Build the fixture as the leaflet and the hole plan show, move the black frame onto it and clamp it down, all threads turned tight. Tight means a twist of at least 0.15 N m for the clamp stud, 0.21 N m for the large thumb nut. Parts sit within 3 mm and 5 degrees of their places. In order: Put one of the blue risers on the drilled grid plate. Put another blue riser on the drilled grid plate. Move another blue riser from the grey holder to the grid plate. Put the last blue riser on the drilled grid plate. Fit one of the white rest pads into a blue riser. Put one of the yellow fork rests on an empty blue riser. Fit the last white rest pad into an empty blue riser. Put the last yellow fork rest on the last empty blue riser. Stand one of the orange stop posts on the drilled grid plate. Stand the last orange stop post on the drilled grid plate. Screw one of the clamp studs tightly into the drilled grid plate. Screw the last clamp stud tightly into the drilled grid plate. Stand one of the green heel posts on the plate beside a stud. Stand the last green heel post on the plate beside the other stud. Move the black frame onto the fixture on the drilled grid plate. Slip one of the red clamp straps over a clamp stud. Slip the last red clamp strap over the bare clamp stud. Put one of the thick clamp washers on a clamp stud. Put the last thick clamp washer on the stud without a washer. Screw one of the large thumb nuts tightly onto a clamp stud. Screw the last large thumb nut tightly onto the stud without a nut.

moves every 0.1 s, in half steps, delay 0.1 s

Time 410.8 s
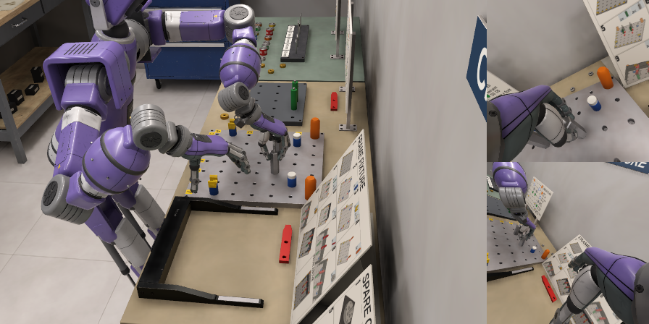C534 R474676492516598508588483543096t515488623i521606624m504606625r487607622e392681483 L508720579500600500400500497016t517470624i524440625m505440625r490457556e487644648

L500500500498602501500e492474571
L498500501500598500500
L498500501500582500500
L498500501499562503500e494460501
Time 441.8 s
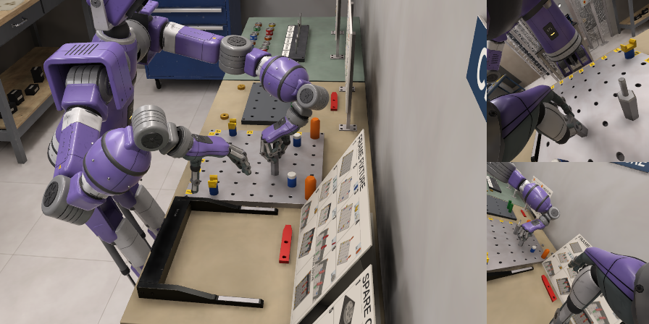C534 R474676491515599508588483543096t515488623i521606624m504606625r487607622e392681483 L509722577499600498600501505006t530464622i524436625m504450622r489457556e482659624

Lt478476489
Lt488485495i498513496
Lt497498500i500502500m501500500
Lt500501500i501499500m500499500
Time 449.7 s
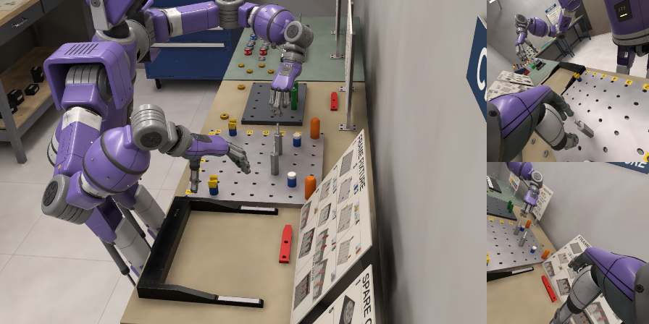C534 R474676492515598508588483543096t515488623i521606624m504606625r487607622e392681483 L516699614500600500544500590035t515478624i524428626m506428625r490460566e479645683

L526502608500474500500e459500560
L525510606501474502500e463504551
L525514609503474501500e462506549
L523516606502476499500e466506540
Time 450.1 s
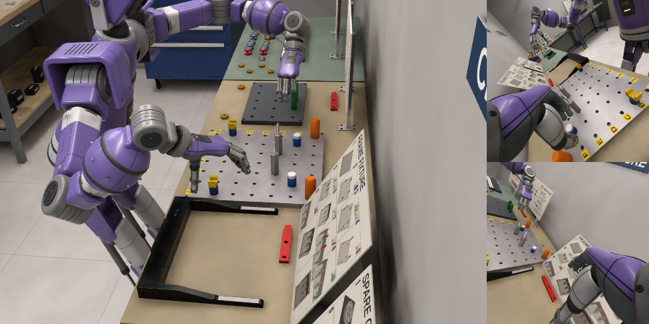C534 R474676492515598508588483543096t515488623i521606624m504606625r487607622e392681483 L521700638500600499526501597035t515478624i524428626m506428625r490460566e470646696

L524518607500474500500e467506534
L524520605500474500500e472506527
L524526605503476501500e478508521
L523522603502476499500e486508516
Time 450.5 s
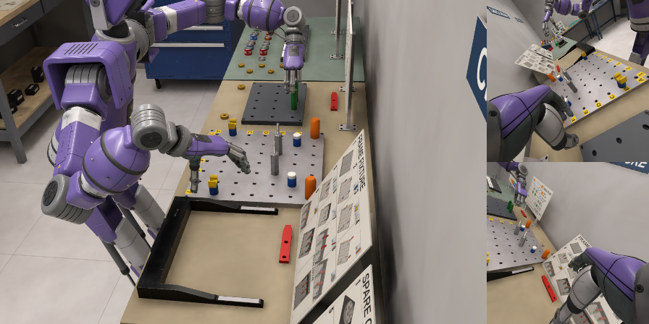C534 R474676492516598508588483543096t515488623i521606624m504606625r487607622e392681483 L526704661500600499506501600035t515478624i524428626m506428625r490460566e463647704

L521522595500476500500e487510510
L516528572500480500500e493510504
L510536539502486499500
L504526514
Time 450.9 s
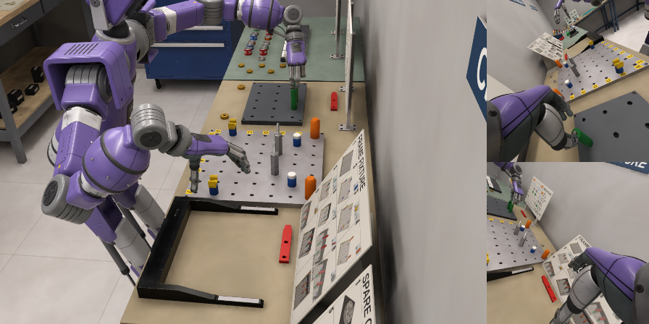C534 R474676492516598508588483543096t515488623i521606624m504606625r487607622e392681483 L530710679500600499491501600035t515478624i524428626m506428625r490460566e460649706

hold
hold
hold
L502518499t500497500i500503500m500503500
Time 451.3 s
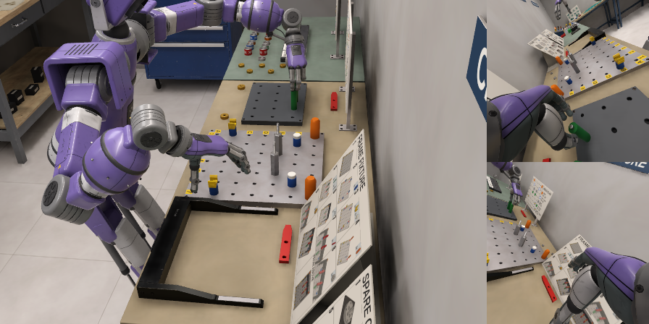C534 R474676492516598508588483543096t515488623i521606624m504606625r487607622e392681483 L530712680500600500489500599035t515478624i524428626m506428625r490460566e460650707

L503534501t500495500i500505500m500505500
L502542499i500506500m500505500
L500538500t500495500i500506500m500505500
L500524500t500496500i500506500m500505500
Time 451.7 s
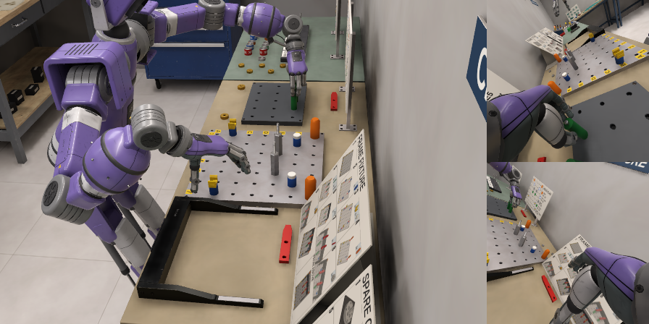C534 R474676492515598508588483543096t515488623i521606624m504606625r487607622e392681483 L531719680500600500489500599026t515474624i524434626m506433625r490460566e461653705

L500508500t500496500i500506500m500505500
Lt500496500i500506500m500505500
Lt500498500i500501500m500505500
Lt500501500m500503500
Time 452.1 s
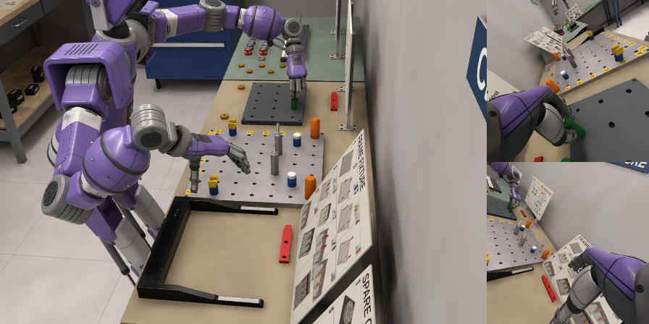C534 R474676492516598508588483543096t515488623i521606624m504606625r487607622e392681483 L531721680500600500489500599017t515471625i524439626m506438626r490460566e461654705

Lt501493498i499504498m500502498r500500499
Lt501488497i499507498m500504498r500500497
hold
L500494500r500500497
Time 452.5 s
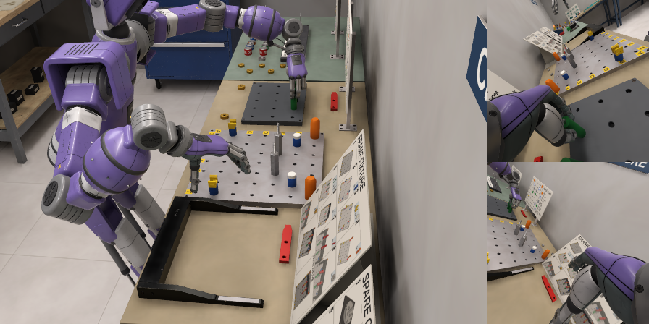C534 R474676492515598508588483543096t515488623i521606624m504606625r487607622e392681483 L531721680500600500489500599015t515470624i524439626m506439625r490460564e461654705

L500484500i499507498r500500497
L500470500m499504498
L498462497r500500497
L492460484
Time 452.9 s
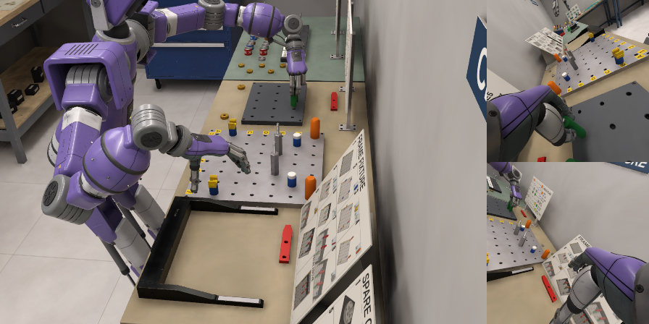C534 R474676492516598508588483543096t515488623i521606624m504606625r487607622e392681483 L531717680500600500489500599015t514469624i524440626m506440625r490460561e461653706

L486464466t502488496i498508497m500505498r500499497
L473478437t502486496r500499497e482482516
L461494414i498509497e482486516
L457500402t502486496r500499498e484492512
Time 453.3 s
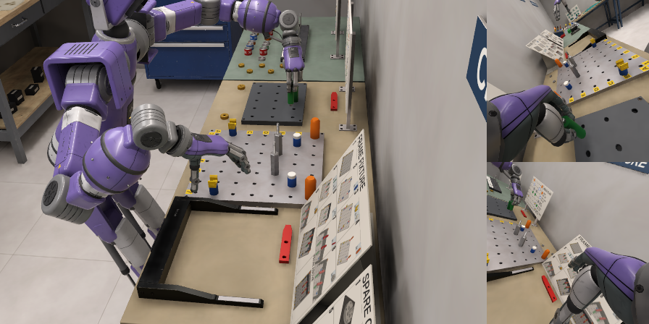C534 R474676492516598508588483543096t515488623i521606624m504606625r487607622e392681483 L526711670500600500489500599014t514469624i524440626m506440625r490459557e458650709

L456504401e494498506
L456500398498500501500r500499499e500496500
L457502402e507498493
L457500402e513498490
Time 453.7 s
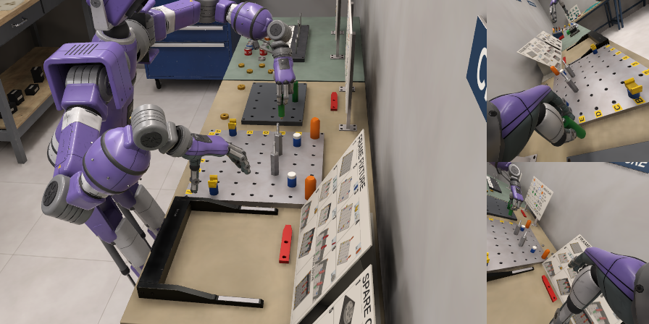C534 R474676492516598508588483543096t515488623i521606624m504606625r487607622e392681483 L517711648500600501489499599014t514469624i524440626m506440625r490458556e456648710

L454504402e519498486
L457502402e527498479
L458498401e532496471
L456502401e536496464
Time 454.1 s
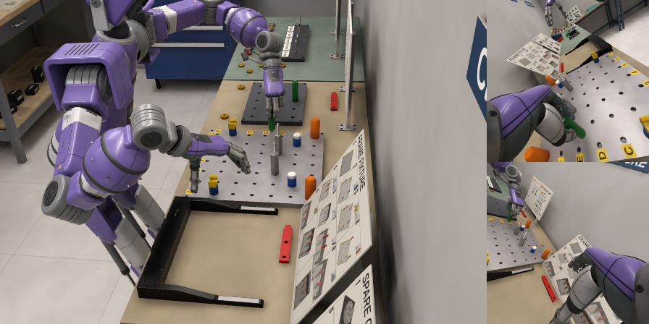C534 R474676492516598508588483543096t515488623i521606624m504606625r487607622e392681482 L507712626500600500489500599014t514469624i524440626m506440625r490458556e460648706

L458504408e537496461
L469516434
L481526462
L493520485
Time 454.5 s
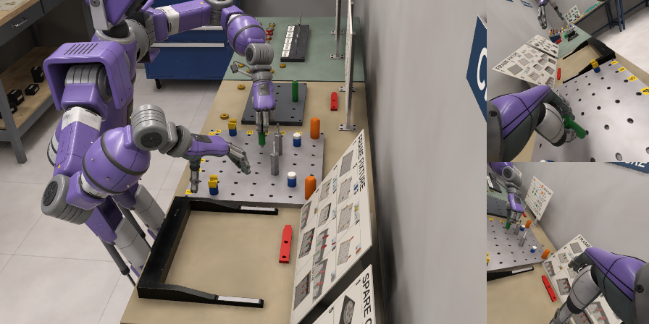C534 R474676492515599508588483543096t515488623i521606624m504606625r487607622e392681483 L500715609500600500489500599014t514469624i524440626m506440625r490458556e468647698

L498508497
hold
hold
L500506500
L500512500
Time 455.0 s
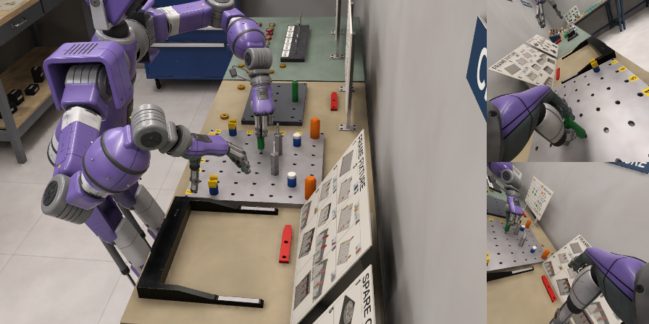C534 R474676492516598508588483543096t515488623i521606624m504606625r487607622e392681483 L499716608500600500489500599014t514469624i524440626m506440625r490458556e469649697

L500516500
L500516500
L500516500
L500516500
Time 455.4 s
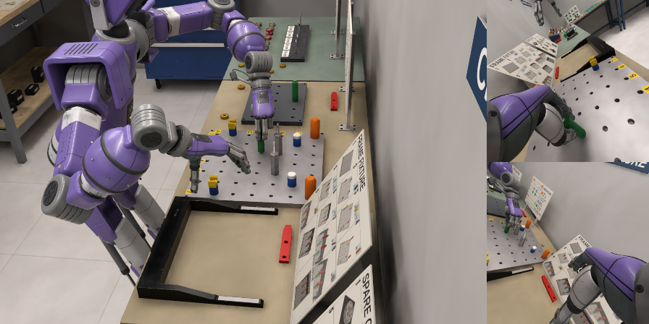C534 R474676492516598508588483543096t515488623i521606624m504606625r487607622e392681483 L499720608500600500489500599014t514469624i524440626m506440625r490458556e469650697

L498510501
hold
L500502500
hold
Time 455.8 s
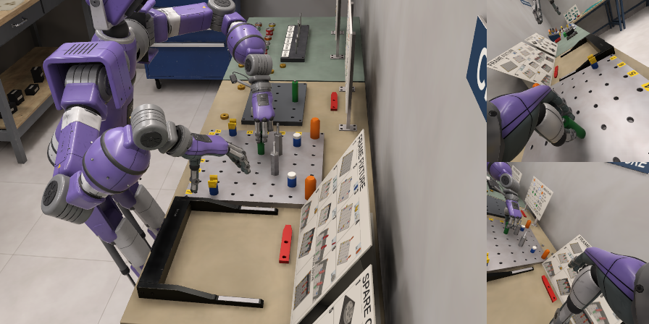C534 R474676492516598508588483543096t515488623i521606624m504606625r487607622e392681483 L499721608500600500489500599014t514469624i524440626m506440625r490458556e469651696

Lt502489497i498507498m500503499
Lt501496499i499502499m500501499
Lt500501500i500499500m500499500
Lt500501500i500499500m500499500
Lt500502500i500498500m500498500
Lt500502500i500498500m500497500
Lt500506500i500493500m500493500r500501502
L500500500t501507500i500491500m500491500r500501505
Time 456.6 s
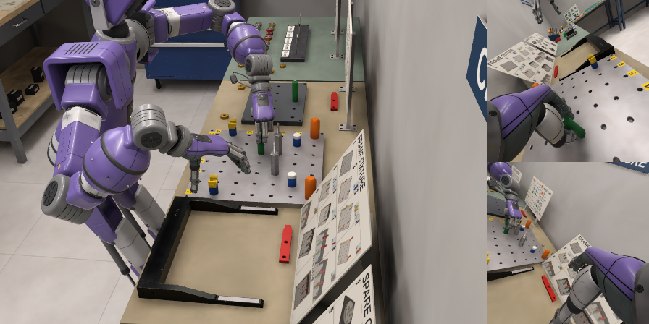C534 R474676492515598508588483543096t515488623i521606624m504606625r487607622e392681483 L499722608500600500489500599019t514471624i524437626m506437625r490458556e470651696

Lr500502506
Lr500502506
Lr500501505
Lr500500504
